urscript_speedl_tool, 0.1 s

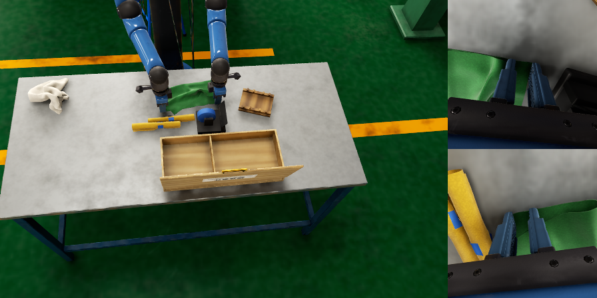R -170 1436 990, 0 100 1, -23 -1 97, 21. L 77 1435 1046, 0 100 0, 23 0 -97, 21. Base. Camera 2312, 7 88 48, 100 -8 0

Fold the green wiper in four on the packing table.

speedl(in_tool([-0.006, 0.013, 0.000, 0.00, 0.00, 0.00]), a=5) # right
rq_move(198) # right
speedl(in_tool([-0.012, -0.014, 0.001, 0.00, 0.00, 0.00]), a=5) # left
rq_move(198) # left
set_base([0.000, 0.000, 0.00])
